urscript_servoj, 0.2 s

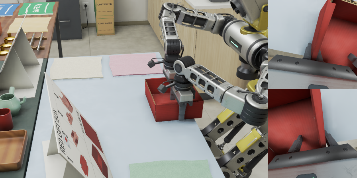R joints 105 8 -103 94 -75 78 -97, 392 37 14, 0 1 -100, 0 -100 -1, 69. L joints 78 54 -71 115 -94 102 -122, 400 223 16, 1 2 -100, -1 -100 -2, 10. Torso joints 228. Base. Camera 753 1302 739, -14 -87 -48, -99 16 -1
servoj([1.8368, 0.1343, -1.7998, 1.6356, -1.3139, 1.3605, -1.6993]) # right
rq_move(94) # right
servoj([1.3631, 0.9446, -1.2427, 2.0013, -1.6331, 1.7769, -2.1221]) # left
rq_move(232) # left
set_torso([0.228])
set_base([0.000, 0.000, 0.0000])

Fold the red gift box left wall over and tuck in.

servoj([1.8430, 0.1197, -1.8047, 1.6286, -1.3032, 1.3846, -1.6954]) # right
rq_move(104) # right
servoj([1.3660, 0.9354, -1.2453, 1.9967, -1.6279, 1.7847, -2.1163]) # left
rq_move(196) # left
